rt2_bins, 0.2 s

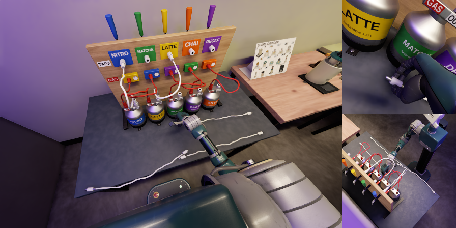R 478 -179 26, 4 13 -99, 99 -13 3, 11, tips 16 34 123, 24 61 125, 7 61 124, -10 43 56, -22 42 51. Base. Head -16 56. Camera 120 -23 721, 54 -15 -83, -28 -96 0

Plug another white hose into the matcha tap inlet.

0 126 128 146 129 129 129 255 127 121 134 129 132 131 128 132 130 128 128 128 128 128 128 128 128 128 128 128
